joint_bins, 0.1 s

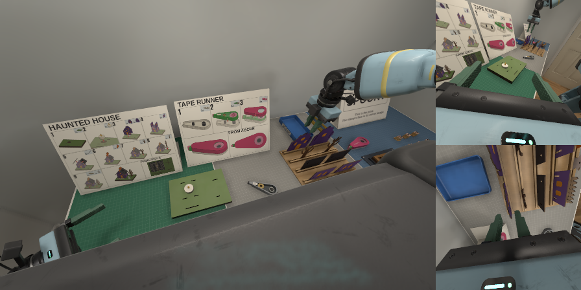R joints -46 121 23 81 -64 58 -85, 455 -535 170, 2 0 -100, -100 1 -2, 27. L joints -22 27 18 124 110 -63 101, 286 238 160, 45 -88 -14, -89 -46 -1, 109. Torso joints 510. Base. Camera 97 -22 623, 62 -18 -76, -28 -96 0

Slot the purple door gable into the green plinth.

125 128 129 126 129 126 127 63 128 128 128 128 128 128 128 254 128 128 128 128
